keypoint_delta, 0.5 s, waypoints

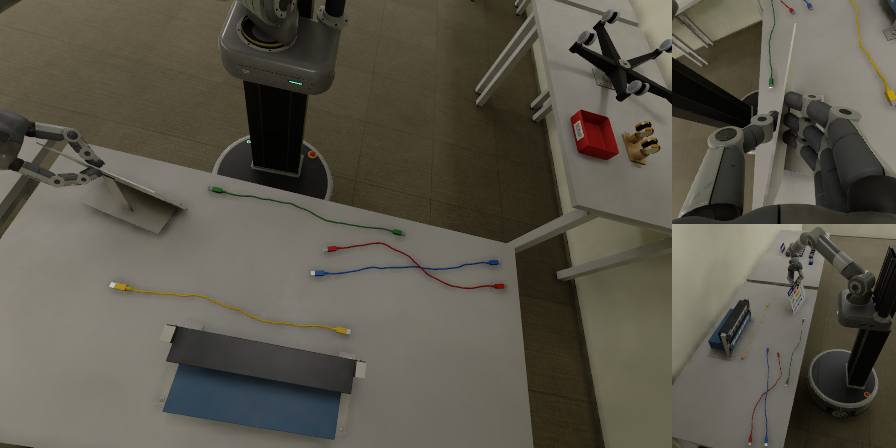R -434 639 382, 77 63 7, -22 37 -90, 0, tips 0 -14 175, 30 8 177, 0 8 177, -30 8 177. Base. Camera 820, 16 90 41, 98 -18 0

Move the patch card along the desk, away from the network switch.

R491514503499501501499501501t500512494i500494498m500494498r500494498 B500500500
